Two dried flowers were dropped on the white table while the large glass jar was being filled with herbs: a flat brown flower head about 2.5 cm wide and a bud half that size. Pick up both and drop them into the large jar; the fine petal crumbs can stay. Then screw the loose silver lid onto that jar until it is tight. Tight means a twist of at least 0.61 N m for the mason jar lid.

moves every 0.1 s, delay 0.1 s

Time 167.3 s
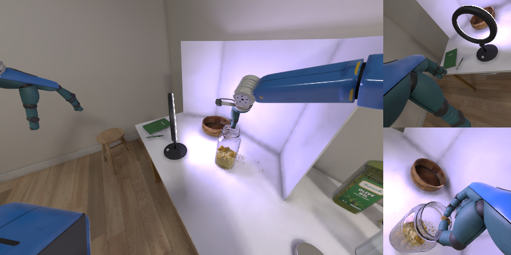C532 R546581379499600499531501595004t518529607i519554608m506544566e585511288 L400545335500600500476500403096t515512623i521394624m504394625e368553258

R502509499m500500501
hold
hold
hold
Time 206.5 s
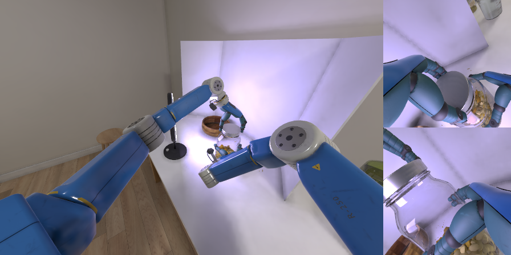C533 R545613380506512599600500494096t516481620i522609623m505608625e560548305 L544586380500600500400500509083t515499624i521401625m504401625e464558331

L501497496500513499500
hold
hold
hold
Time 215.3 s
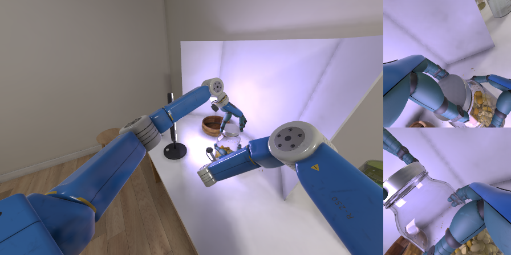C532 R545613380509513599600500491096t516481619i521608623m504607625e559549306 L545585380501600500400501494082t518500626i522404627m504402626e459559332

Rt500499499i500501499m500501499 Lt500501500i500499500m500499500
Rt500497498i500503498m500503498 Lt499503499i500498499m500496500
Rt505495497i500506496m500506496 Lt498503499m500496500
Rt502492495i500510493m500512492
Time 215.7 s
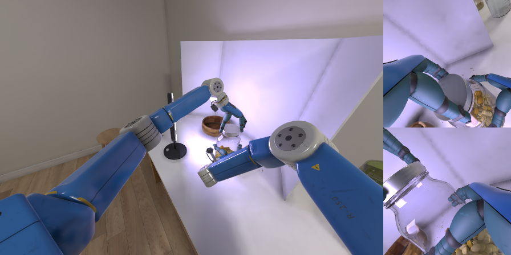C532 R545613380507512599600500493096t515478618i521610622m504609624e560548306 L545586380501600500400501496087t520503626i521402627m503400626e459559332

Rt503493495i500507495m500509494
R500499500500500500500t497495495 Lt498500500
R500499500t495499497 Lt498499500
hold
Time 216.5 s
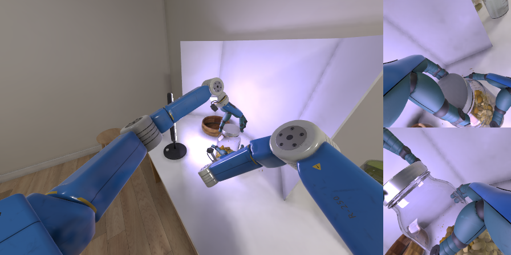C532 R545612380506512599600500494096t514469610i521619616m504620617e560548306 L545586380501600500400501498090t517504625i521402627m503397626e460559332

Rt499503501
Rt500502501
Rt501500500 Li500502500
Rt500498499 Li500504501
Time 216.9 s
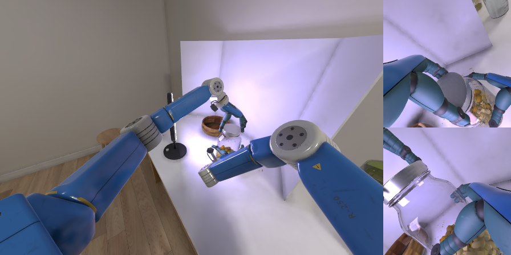C532 R545613380506512599600500494096t513471610i521619616m504620617e560548306 L545586380501600500400501498092t517505625i522399626m503397626e460559332

Rt500497498
Rt500497499 Li500504501
Rt502503504 Li500505501
Rt502505505
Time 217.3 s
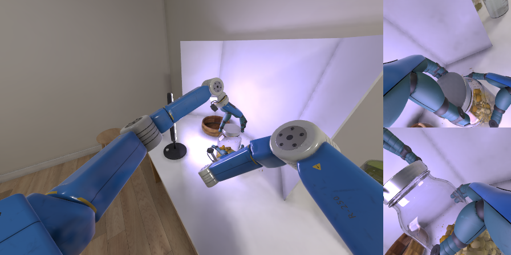C532 R545613380506512599600500494096t513468609i521619616m504620617e560548306 L545586380501600500400501498091t517504625i522399626m503397626e460559332

Li499505500
Rt500502502 Li499506501
Rt500501501 Li499506501
Li499508501
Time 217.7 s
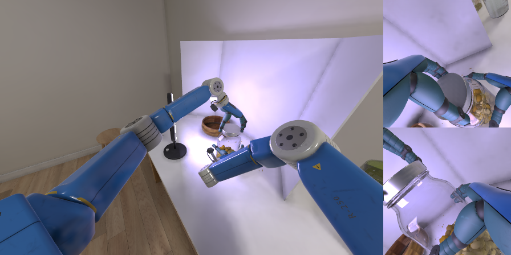C532 R545613380506512599600500494096t515473614i521619616m504620617e560548306 L545586380501600500400501498089t517504625i522403626m503397626e459559332

Rt500501500 Li499510501
Rt500501500 Li499511501
Li500512501
hold
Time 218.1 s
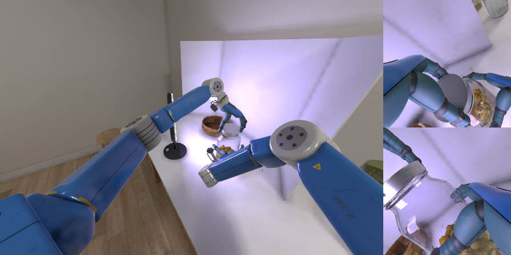C532 R545613380506512599600500494096t515475615i521619616m504620617e560548306 L545586380501600500400501498089t517506625i521407627m503397626e459559332

Lt501497501i500510501
Lt501496501
Lt501495501i499509501
Lt501494501
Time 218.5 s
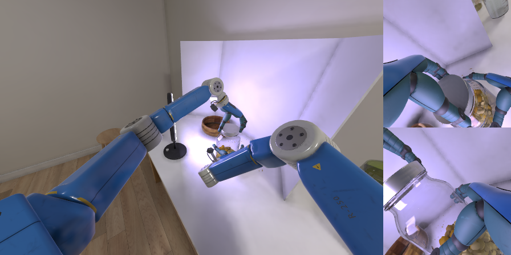C532 R545613380506512599600500494096t515475615i521619616m504620617e560548306 L545586380501600500400501498090t518508624i522409627m503397626e459559332

Lt500493501
Lt500493502
hold
hold
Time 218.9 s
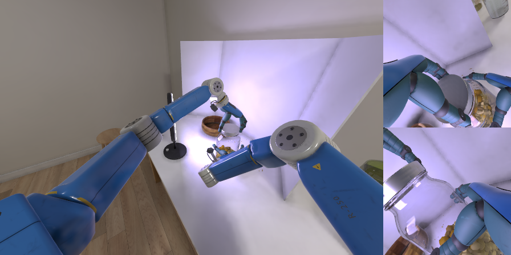C532 R545613380506512599600500494096t515475615i521619616m504620617e560548306 L545586380501600500400501498089t518506625i522408627m503397626e459559332

Lt501492501
hold
Li499510501
Lt500492501
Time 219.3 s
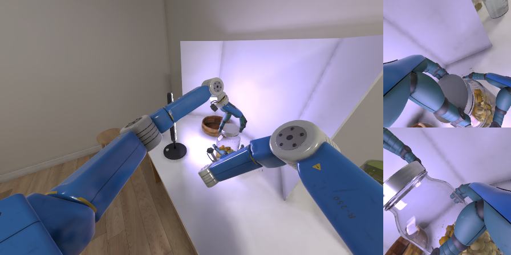C532 R545613380506512599600500494096t515475615i521619616m504620617e560548306 L545586380501600500400501498088t518506625i522408627m503397626e459559332

hold
hold
hold
Lt500494501
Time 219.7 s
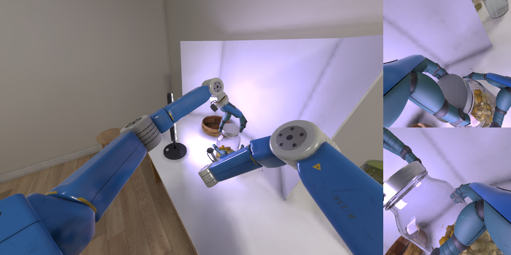C532 R545613380506512599600500494096t515475615i521619616m504620617e560548306 L545586380501600500400501498087t518504625i521407627m503397626e459559332

Lt500495500
hold
hold
Lt500495501
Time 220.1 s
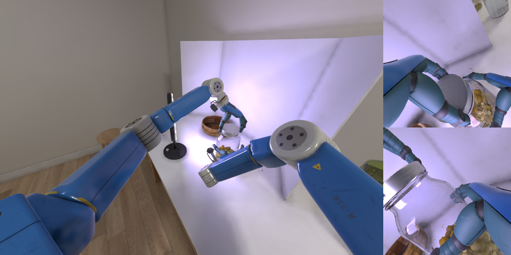C532 R545613380506512599600500494096t515475615i521619616m504620617e560548306 L545586380501600500400501498088t518505624i521408627m503397626e459559332

R500498496t500494497i500505496m500505496 L499497499
R499496485 L499492499
R498494473i500504497 L499486498500500501500
R496491462 L500478498
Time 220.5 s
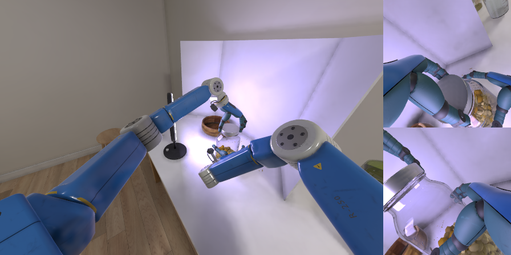C533 R545612378506512599600500494096t515471613i521622613m504623614e560547305 L544585380501600500400501498088t518506624i521409627m503397626e459559331

R496489456e499482498 L500470497
R496490455e488477498 L500466497
R497492459e480478498 L500464498t499505500i500489499m500498500
R497493467e485483498 L500464499t498509499i501481498m500497500
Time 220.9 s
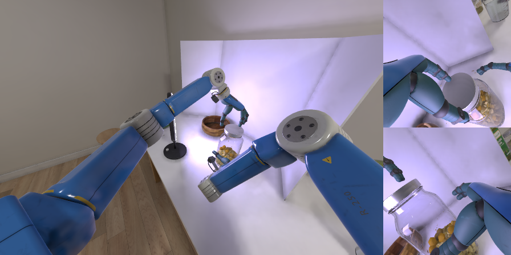C532 R544609363506513599600500494096t515470612i522624612m504624613e560540305 L544576380500600500400500498078t518501625i521418628m503397626e461553332

R498494475 L500468499t498509498i501481497m501497500
R499496486 L500474498t499506498i500488497
L501479498
L500488499
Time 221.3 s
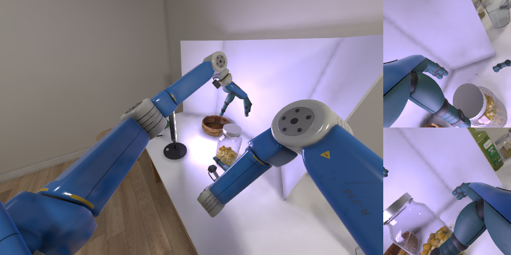C532 R544607353506512599600500494096t515470612i522624612m504624613e556536304 L545563380500600500400500498096t516510624i521397625m504394626e465545331

L500494499i500498499
hold
Li500497499
hold
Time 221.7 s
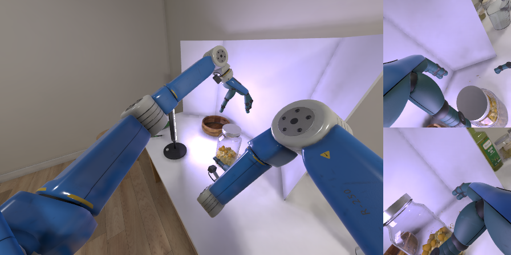C532 R544607353506512599600500494096t515470612i522624612m504624613e556536304 L545560380500600500400500498096t516512623i521398625m504394626e466543330

hold
hold
hold
hold
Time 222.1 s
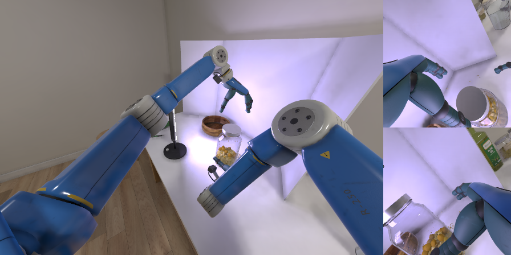C532 R544607353506512599600500494096t515470612i522624612m504624613e556536304 L545560380500600500400500498096t516512623i521395624m504394626e466543330

hold
hold
hold
hold
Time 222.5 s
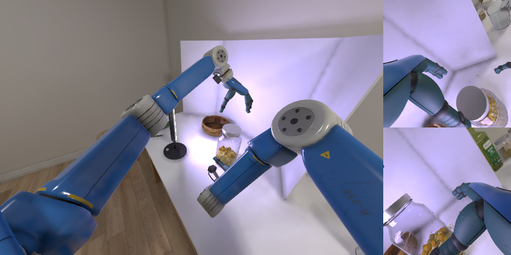C532 R544607353506512599600500494096t515470612i522624612m504624613e556536304 L545560380500600500400500498096t516512623i521395624m504394626e466543330

hold
hold
hold
hold
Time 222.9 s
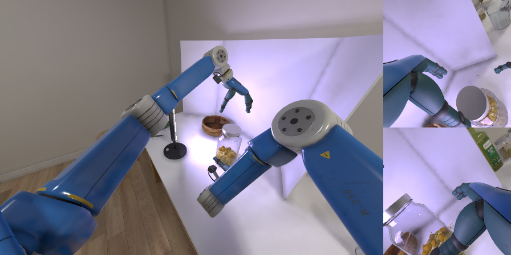C532 R544607353506512599600500494096t515470612i522624612m504624613e556536304 L545560380500600500400500498096t516512623i521395624m504394626e466543330

hold
hold
hold
hold
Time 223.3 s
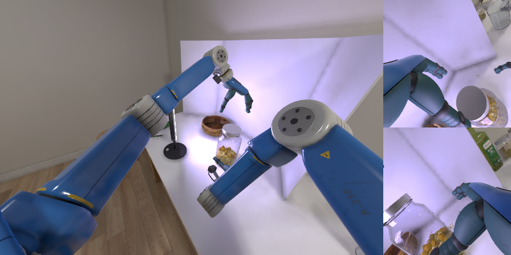C532 R544607353506512599600500494096t515470612i522624612m504624613e556536304 L545560380500600500400500498096t516512623i521395624m504394626e466543330

hold
hold
hold
hold
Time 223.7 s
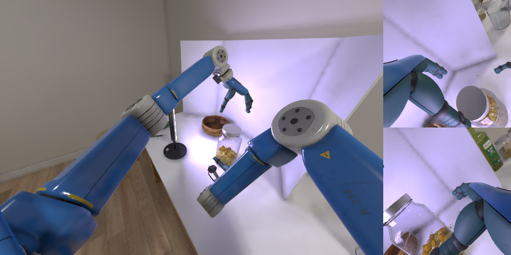C532 R544607353506512599600500494096t515470612i522624612m504624613e556536304 L545560380500600500400500498096t516512623i521395624m504394626e466543330

hold
hold
hold
hold
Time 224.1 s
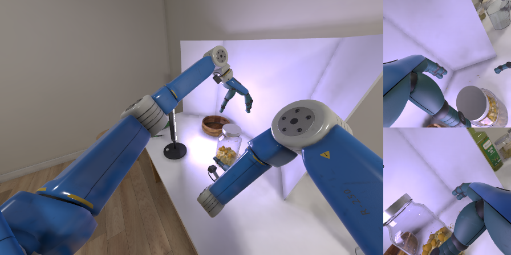C532 R544607353506512599600500494096t515470612i522624612m504624613e556536304 L545560380500600500400500498096t516512623i521395624m504394626e466543330

hold
hold
hold
hold
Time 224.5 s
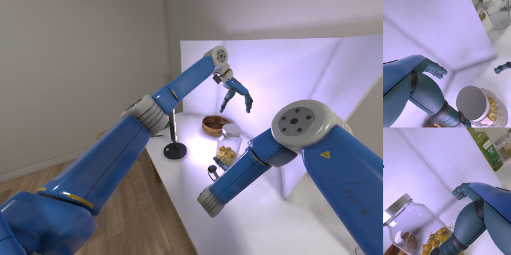C532 R544607353506512599600500494096t515470612i522624612m504624613e556536304 L545560380500600500400500498096t516512623i521395624m504394626e466543330

hold
hold
hold
hold
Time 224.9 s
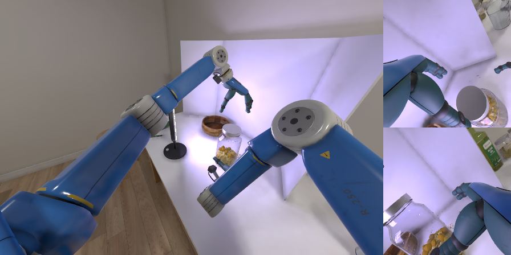C532 R544607353506512599600500494096t515470612i522624612m504624613e556536304 L545560380500600500400500498096t516512623i521395624m504394626e466543330

hold
hold
hold
hold
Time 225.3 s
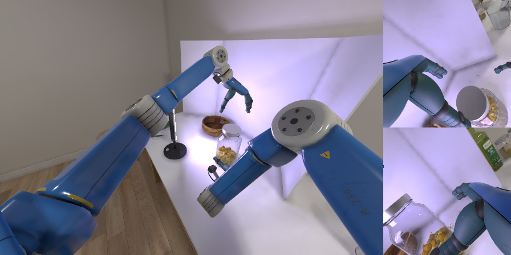C532 R544607353506512599600500494096t515470612i522624612m504624613e556536304 L545560380500600500400500498096t516512623i521395624m504394626e466543330

hold
hold
hold
hold
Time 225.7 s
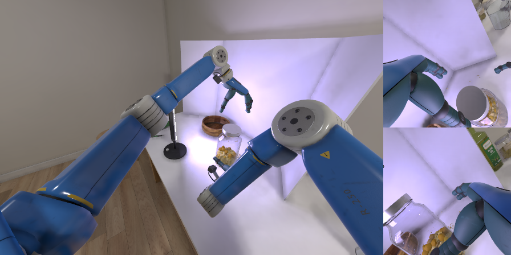C532 R544607353506512599600500494096t515470612i522624612m504624613e556536304 L545560380500600500400500498096t516512623i521395624m504394626e466543330

hold
hold
hold
hold
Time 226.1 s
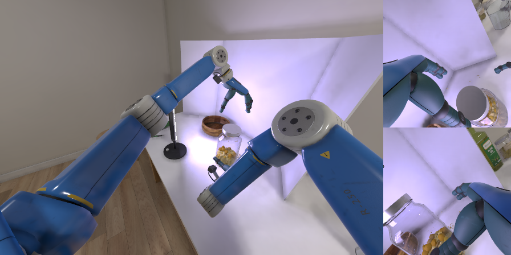C532 R544607353506512599600500494096t515470612i522624612m504624613e556536304 L545560380500600500400500498096t516512623i521395624m504394626e466543330

hold
hold
hold
hold
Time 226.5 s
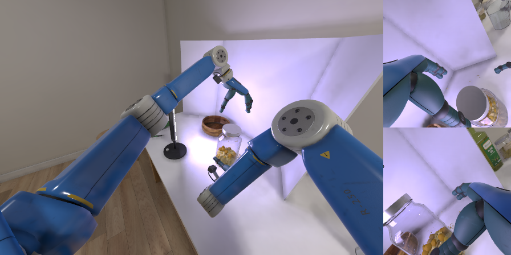C532 R544607353506512599600500494096t515470612i522624612m504624613e556536304 L545560380500600500400500498096t516512623i521395624m504394626e466543330

done
